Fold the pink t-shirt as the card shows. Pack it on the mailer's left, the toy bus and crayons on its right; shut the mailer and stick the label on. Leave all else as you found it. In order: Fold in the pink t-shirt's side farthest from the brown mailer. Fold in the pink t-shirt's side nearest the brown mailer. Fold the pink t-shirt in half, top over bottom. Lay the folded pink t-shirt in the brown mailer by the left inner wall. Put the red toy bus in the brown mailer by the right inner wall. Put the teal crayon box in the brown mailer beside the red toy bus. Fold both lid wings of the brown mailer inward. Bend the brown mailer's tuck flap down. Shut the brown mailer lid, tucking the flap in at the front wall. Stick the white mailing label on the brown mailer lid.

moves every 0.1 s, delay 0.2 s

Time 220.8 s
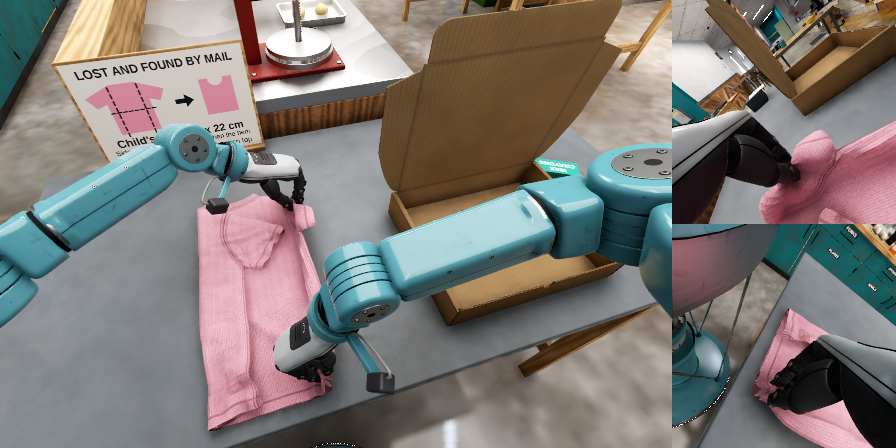C553 R495630282527596497404526491000t515538626i523551626m503551625e573558303 L478618355521598506415521451000t516461626i518446626m504452626e407575284 E500552

R496500499500501494500 L483501496502501494500
R496501499500501494500 L484502496502501494500
R496501499499501494500 L485504496502502494500
R496501499499501493500 L485506496502502494500
R496501499500500493500 L485507496502502494500
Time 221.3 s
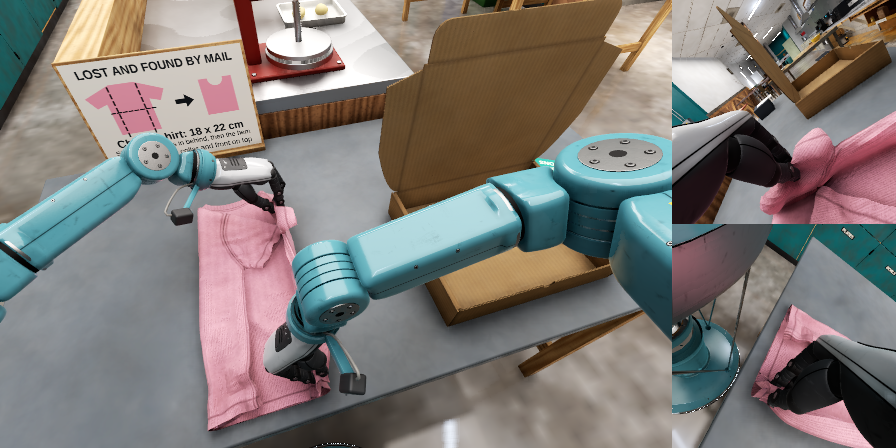C553 R493629282538592496408538493000t515538626i523551626m503551625e564557304 L470618352532595509417532455000t516460626i518445626m504452626e400577277 E500552

R496501498500500494500 L485506496502502494500
R497501498500501494500 L485507496503502493500
R497502499500501493500 L486509495503502493500
R496502499500501493500 L486511496502501494500e499506491
R496502499501501494500 L486512496502501494500e500505493
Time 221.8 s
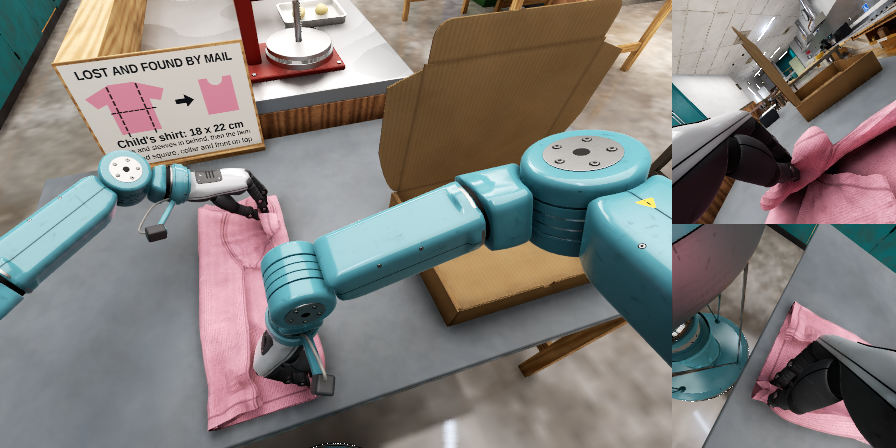C553 R492630281549587495413548493000t515538626i523551626m503551625e556556304 L463620350543590511419543460000t516460626i518445626m504452626e398582271 E500552

R496503498501501494500e487507496 L486512496502501494500
R496503498500501494500e489511495 L488513496502501495500
R497502499500501495500e492510495 L491511497502501496500
R498502500500500497500 L494509498501501497500
R500501499500500498500 L496505499
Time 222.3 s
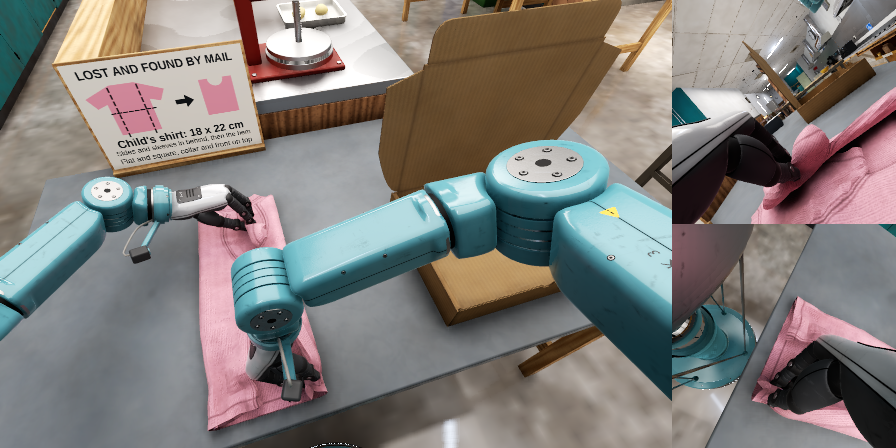C553 R490631280559581495419558495000t515538626i523551626m503551625e548558302 L456627348552584514424554463000t516460626i517445626m504452626e399586267 E500552

L498502500500500499500
R500500500 L500500500
hold
hold
R500500500500500501500e502504500 L500500500500500501500
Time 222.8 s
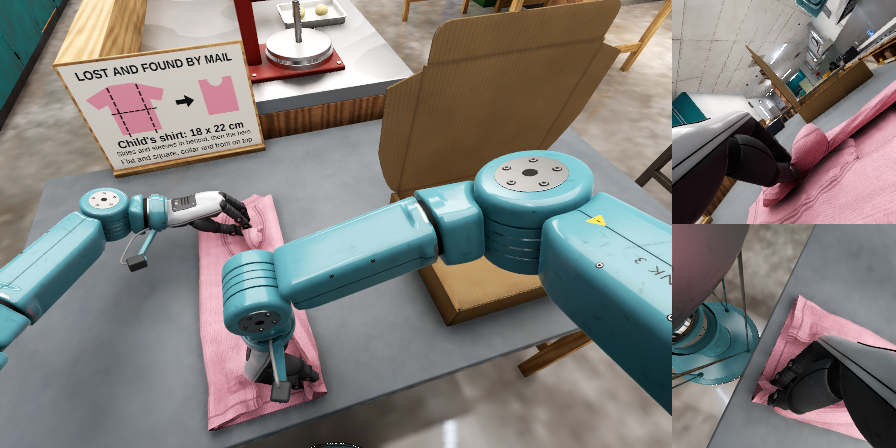C553 R490632280561579495421561496000t515538626i523551626m503551625e547560301 L454629347556582515426557465000t516460626i517445626m504452626e400587267 E500552

R500499500500500502500t502522492i496487495m501496498e506507499 L499499500500500502500t501479492i502516494m501504497
R501499500499500504500t501505497i498502499m501507500e510508499 L499499500499500504500t500496497i502502498m500492500
R501499500499499506500t500489499i500516500m501514500e514508499 L500499501499500506500t499513499i503487499m500484500
R501499499500499507500t501483499i500520499m501518500 L501499501498500506500t498518499i502482500m500480501
R501498500500499508500t501481500i500520499m500517500e517507500 L501498500498500507500t498520499i502481499m500482500
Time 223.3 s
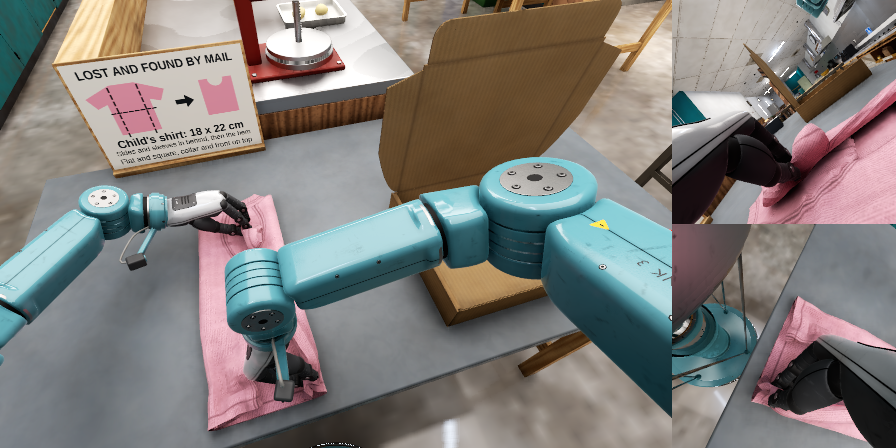C553 R489631280559581495419559495000t514538625i521552626m504553625e549562301 L454629347553584514424554464000t517460625i519445627m504450625e399586267 E500552

R501497500500499509500t500490499i499510499m500509500 L501498500498500507500t499511500i501491500
R502497500500499509500t500497500i500503500 L501498500498500508500t500504500i500498500
R503496501500499510500 L502497501498500509500i500501500m500499500
R503495501500499511500 L503496501497499510500t500499500
R504493501500499512500 L504494501497498510500
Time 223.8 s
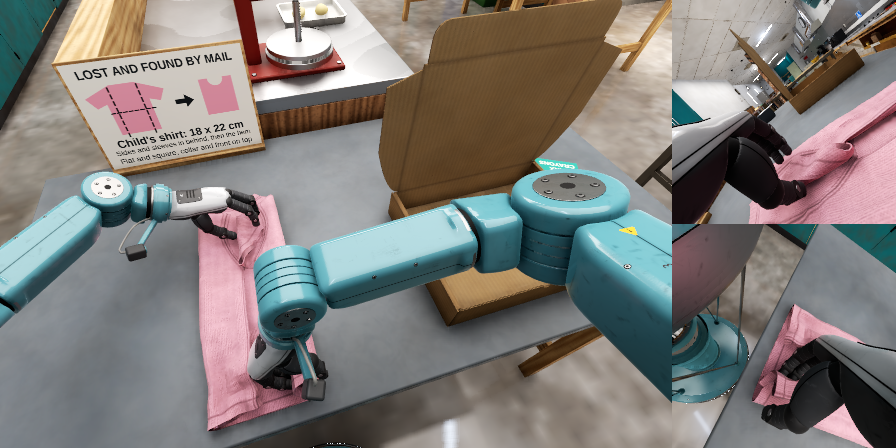C553 R490630280546589495411546493037t515521624i521573625m504573625e558565301 L454628347542590511418543463038t515480624i521426626m504428625e396583268 E500552

R505492501501498512500 L505493501497498511500
R506491502502498512500 L505493501496498511500
R507491503501499513500 L505493502496498511500
R507491503501499513500 L506493502496498511500
R507492503501500512500 L506493502497498511500
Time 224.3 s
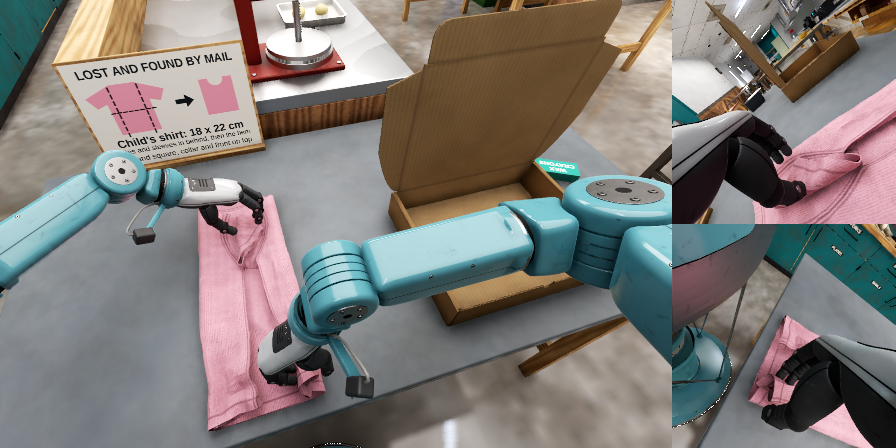C553 R491627281526596498404526491037t515521624i521573625m504573625e572566300 L455626348523597506412524458036t515479624i521427625m504428625e395577272 E500552

R506494502500500511500 L505494501498497509500
R504497501499500507500 L503497500499498505500
hold
hold
hold
